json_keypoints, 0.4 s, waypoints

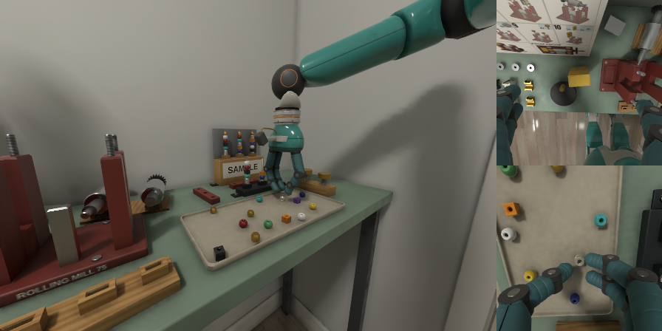R 440 -341 820, 0 0 -100, 100 1 0, 13, tips 0 -16 145, 12 15 146, -12 15 147. L 509 225 1079, 0 0 -100, 0 -100 0, 126, tips 0 75 145, 12 -74 147, -12 -74 147. Base. Head -34 10. Camera 170 -52 944, 81 -55 -18, -56 -83 0
{"right": {"points": [440.0, -341.3, 940.1, 423.7, -341.1, 820.1, 457.0, -340.7, 820.2], "thumb": [0.0, -15.7, 145.1], "index": [11.5, 14.7, 146.2], "middle": [-11.5, 14.7, 146.6]}, "left": {"points": [509.1, 225.2, 1199.2, 509.2, 152.2, 1079.2, 509.1, 298.3, 1079.2], "thumb": [0.0, 75.1, 145.4], "index": [11.5, -74.0, 146.6], "middle": [-11.5, -74.0, 146.6]}, "base": [0.0, 0.0, 0.000], "head": [-0.599, 0.183]}

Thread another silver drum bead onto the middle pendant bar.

{"right": {"points": [438.2, -340.7, 918.7, 422.0, -340.6, 798.6, 455.1, -340.1, 798.7], "thumb": [0.0, -15.3, 145.9], "index": [11.5, 14.1, 146.3], "middle": [-11.5, 14.8, 146.5]}, "left": {"points": [509.1, 225.3, 1199.2, 509.2, 152.2, 1079.2, 509.2, 298.3, 1079.2]}}
